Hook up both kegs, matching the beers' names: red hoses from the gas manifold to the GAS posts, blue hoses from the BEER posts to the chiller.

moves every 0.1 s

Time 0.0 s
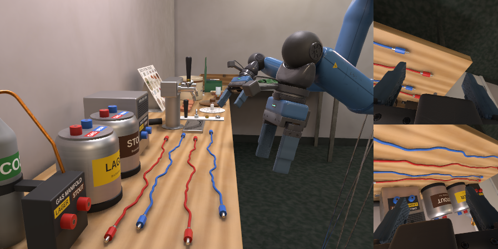C515 R540556555446569453554485417094e648533566 L546558407478597492511494401094e626530444

hold
R501500501502500501500 L500500502499504500500
R501500503505500504500 L501500504497510500500
R502500504507500506500 L501500506495514500500
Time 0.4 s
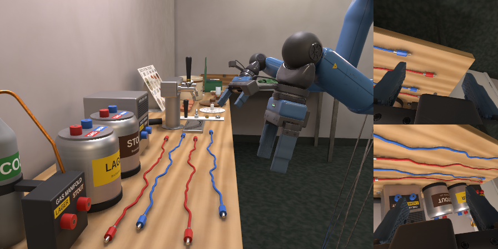C515 R540556556443569456554492417094e649533565 L546558408477597491501491400094e626530444

R503500505509501506500 L501500508494518500500
R503500506511501506500 L502501510493521499500
R503500506513500507500 L502501511492523499500
R503501507514500507500 L502501511492524499500
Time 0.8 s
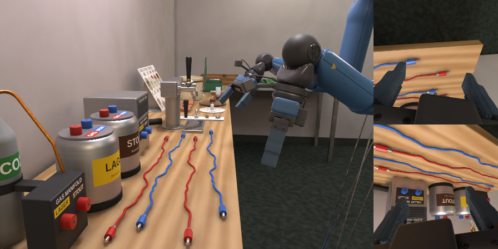C515 R541556558436570469554512417094e655534564 L546558412475596488469480407094e629531447

R504501507514501506500 L502501511492524499500
R504501507514501504500 L501501511491524499500
R504500507515500503500 L502501511491524498500
R504500507515500503500 L502501511491524497500
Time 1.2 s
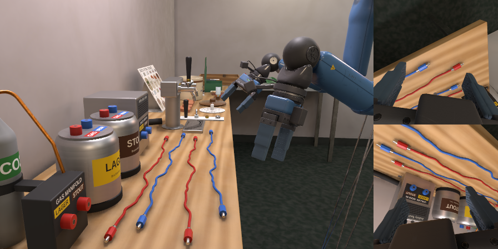C515 R543556561431571485552534422094e660534563 L547559417473595484437470428094e633532450

R504501507515500502500 L502501510491524498500
R504501507515500501500 L502501511490524497500
R505501507515501500500 L501501511490523497500
R505501507515501500500 L501501511490524497500
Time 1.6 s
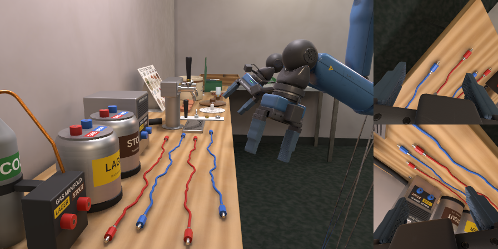C515 R545557565430571502551552431094e664534563 L547560422470593480415465461094e637533452

R505501507515500499500 L502501510490524496500
R505501507515500497500 L502501511490523496500
R505501507514500496500 L502501511489523496500
R505500507514500496500 L502501511489523495500
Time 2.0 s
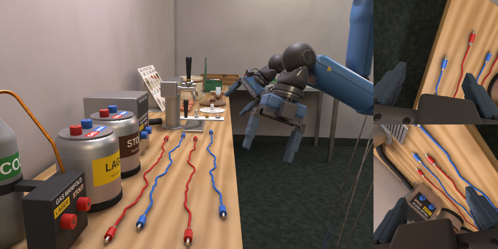C515 R547557568432571518553564445094e665534563 L548560427469592476405468501094e640534454

R506500507514500495500 L502500511489523495500
R506501507513500494500 L502501511489523495500
R506501507513501494500 L502501510489522494500
R505501506512500494500 L502501510489522494500
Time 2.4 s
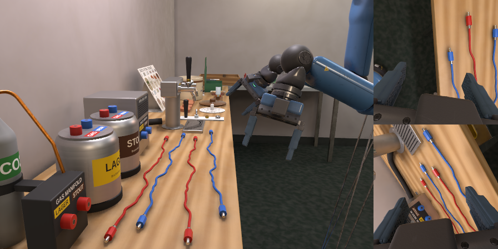C515 R550558571438571533559570459094e663534563 L549560432468590472410480538094e643534455

R505501506510500493496 L502501511489523493496
R505501506508500493500 L503501511488522493500
R505501506508500494494 L503501512488522493494
R505502506507500495500 L503501511489522492500
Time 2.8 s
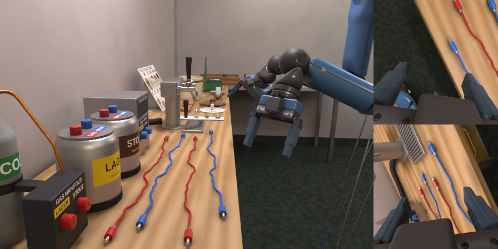C515 R552558574445572543565569468088e661534563 L550561437467588467428499569088e645534456

R505501506506500495500 L503501511489521492500
R504501506506500494497 L503501511489521492497
R504501505506500494495 L503501511488521491495
R504501505505500494500 L503502511488521491500
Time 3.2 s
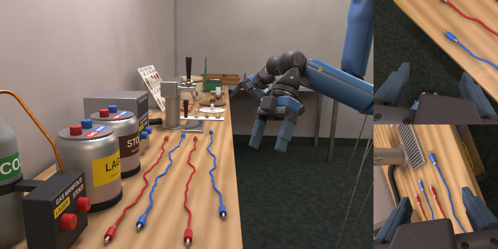C515 R554559576451572549571565474083e659534562 L551561442467586462455521587083e647534456

R505501506505500494497 L504502512489521490497
R505502506505500494500 L504501511489521490500
R505502505505500494500 L503501511488521490500
R505501505505500493500 L503501511488521489500
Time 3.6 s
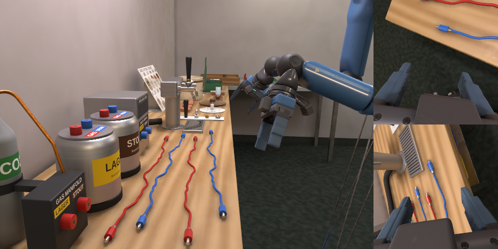C515 R556560579458572555577560479080e657534562 L553562447467584457489542590080e647534456

R505501506504500493495 L503501511489520489495
R505502506504500493500 L503501510489520489500
R505502506504500493500 L503501509488520488500
R505502507504500492500 L503501508488520488500
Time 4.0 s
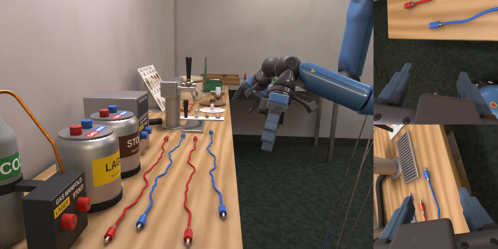C515 R558561581466573559584552483075e655534562 L554563451468582452525556579075e647534457

R505503508504500492496 L502501508489519487495
R506503508504500492500 L502501507489519487500
R506503507503500491497 L502500507489519487500
R506503507503500491500 L502500506489519486500
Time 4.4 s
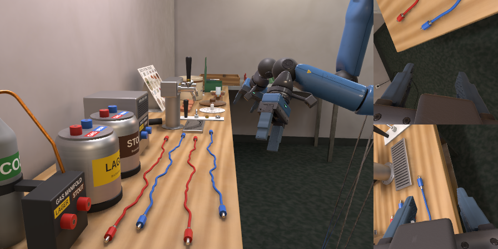C515 R560562585476573563590542486068e652534561 L555563454470580448558559557070e646534457

R506503508503500491500 L502500506489519486496
R506503508502500492500 L502501506490519486500
R506503507502500491495 L502501507490518485497
R505503507502500491500 L502501507489518485500
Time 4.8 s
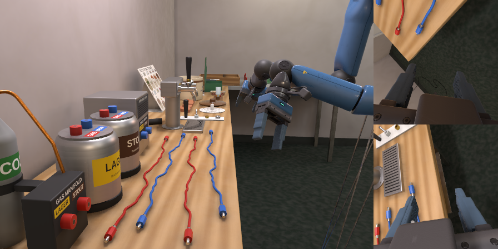C515 R563564588486573566595530488063e650533561 L556563457473578443583549527063e644534459

R505503508501500491500 L502501506489518485500
R506504508501500491500 L501501506490518484500
R506505509501500491495 L501501507490518483495
R505506511500500490500 L502501507491517484500
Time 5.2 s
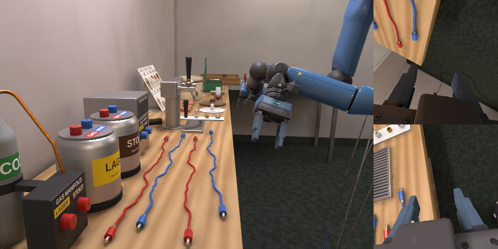C515 R565566592496574567598516488058e647533561 L556564460475575438596528496058e642534460

R505506512500500490500 L502501507491517484500
R505506512500500491500 L500501506492515485500
R504506511499499493500 L500501505493512487500
R503505509499499494500 L500502504495509490500
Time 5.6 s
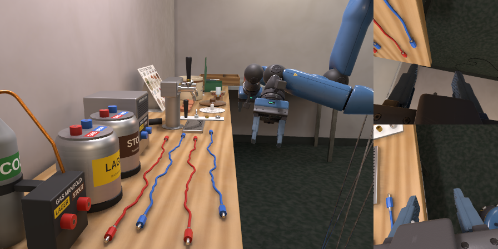C515 R567569597505574567599503489058e644532562 L557565463478573435596505473058e639533462

R502504506500500496497 L500501503497506493497
R501502503500500498500 L500500502498504496497
R500500501500500499497 L500500501499502499497
R500499500500500500497
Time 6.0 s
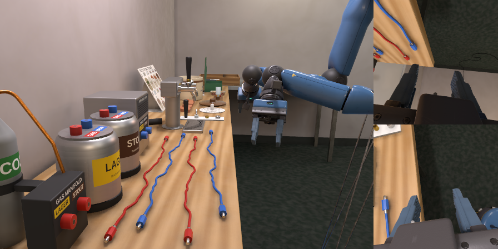C515 R567569599508574567599500489055e643532562 L556565463478572434595500468055e638533463

hold
hold
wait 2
B503501500
B507504500
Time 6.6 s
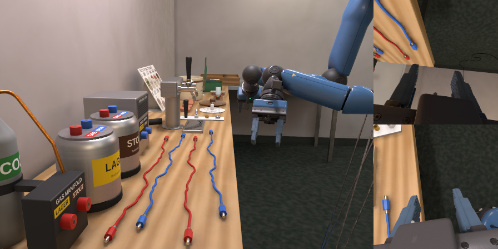C515 R567569599507574567599501489055e642532562 L556565463478572434595500468055e638533463

B512506500
B517509500
B522511500
B526513500
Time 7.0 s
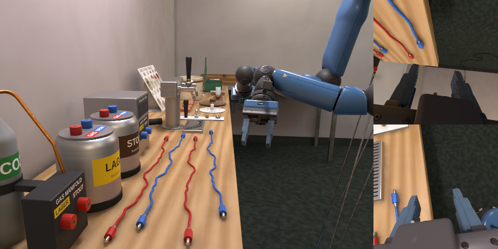C515 R558569595507574567599500489055e635532559 L547565460478572434595500468055e631533460

B529514500
B531515500
B533516500
B535517500
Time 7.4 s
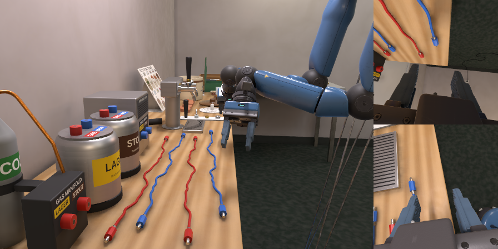C515 R543569590507574567599500489055e621532554 L532565454478572434595500468055e616533454

R500500500 B536518500
B537519500
B537519500
B536518500
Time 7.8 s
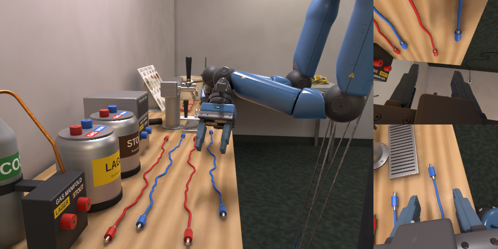C515 R526569583507574567599500489055e603532547 L515565448478572434595500468055e599533448

B534517500
B532516500
B530515500
B527513500
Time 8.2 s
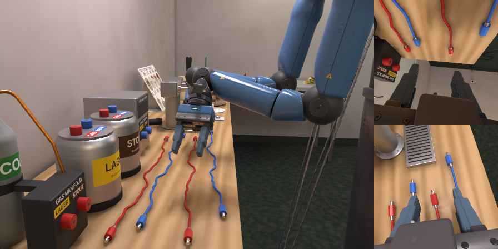C515 R511569577507574567599500489055e588532541 L500565442478572434595500468055e584533442

L501499500 B524512500
B519510500
B515508500
B510505500
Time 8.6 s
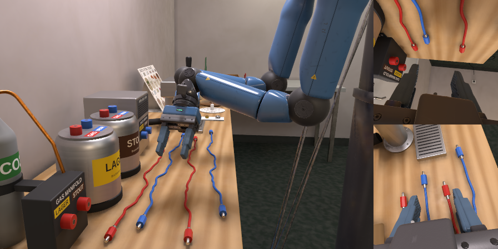C515 R502570574507574567599500489055e579532538 L491565438478572434595500468055e574533438

B506502500
hold
hold
hold
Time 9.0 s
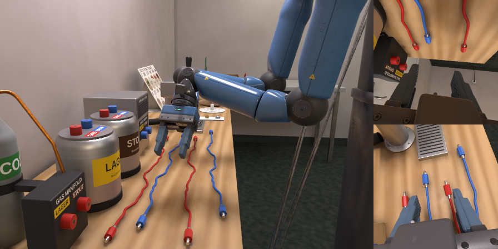C515 R502569574507574567599500489055e577532537 L491565439478572434595500468055e573533438

hold
hold
R496505504 L493508494500497500500
R493510510 L486515489500494500500
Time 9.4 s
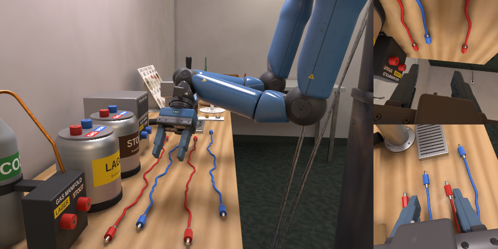C515 R501571575507574567599500489055e577532538 L489567437480572434596500471055e572533438

R490514514 L482520487500492500500
R489515515 L480522486500491500500
R490515514 L482521486500492500500
R491513512500500500500 L484518487500493500500
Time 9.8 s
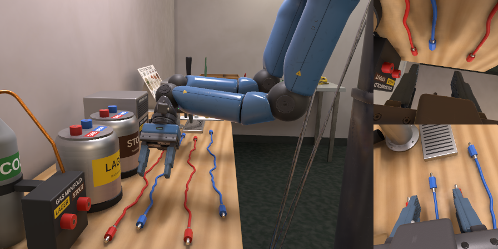C515 R496578582508574567599500489055e572531539 L481577431489572431599500484055e563531440

R494509509 L487514490501494500500
R495505506 L492509493501496500500
R498503503 L496505497
L499501499
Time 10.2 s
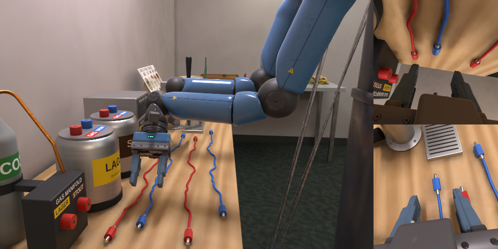C515 R494580584508574567599500489055e569530540 L477581428493572431599500489055e557529441

hold
hold
hold
hold
R501507505500500500493 L500507495500500500493
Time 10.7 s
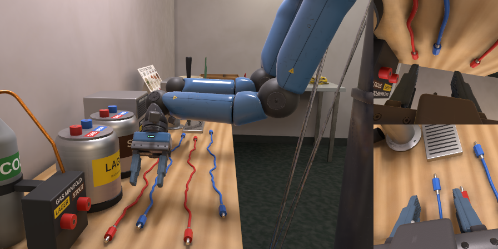C515 R494580584508574567599500489055e570530540 L477580428492572432599500489055e557529441

R502515511500501500482 L499515490500500500482
R502521515 L498521486
R501523517500500500476 L497523484499500501477
R502523516500500500500 L498522484
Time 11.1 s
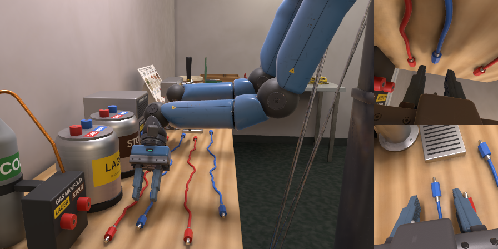C515 R495589590508574567599500488055e568530541 L477589422492572431599500489031e556529440

R502520514 L499520486
R502517511 L499517490
R501514508 L499513493
R500509504 L500509496
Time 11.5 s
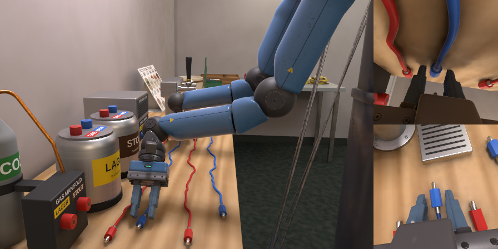C515 R496597595508574567599500488031e566529543 L476597417492572431599500489031e554528439

R500505501 L500505499
L500502500
hold
hold
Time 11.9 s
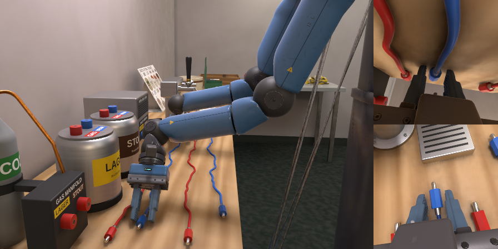C515 R496598596508574567599500488031e565529543 L476598417492572431599500489031e554528439

hold
R500502500 L500503500
R500504500 L500505500
hold
hold
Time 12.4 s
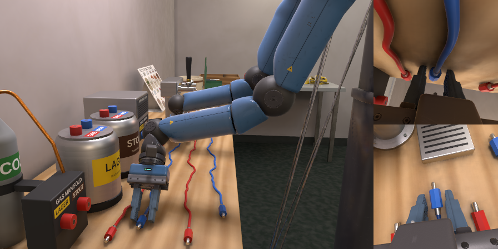C515 R496598596508574567599500488031e565528543 L476598417492571430599500489031e553528439

R500505500
hold
hold
R501502501499500500492 L500502500501500500492
R501499502499500500469 L500500499501500500469
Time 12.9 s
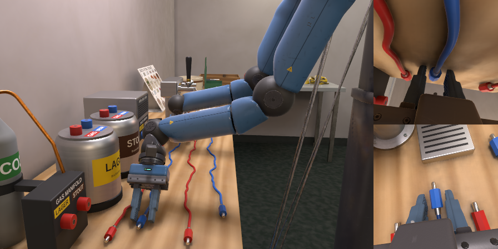C515 R496598596508574567599500488031e565529543 L476598417492571430599500489031e553528439

L500499499
R500499502
hold
hold
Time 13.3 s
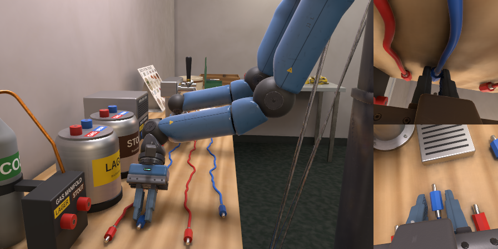C515 R496598596508574567599500488031e566529544 L476598417492572431599500489017e554528439

hold
hold
hold
hold
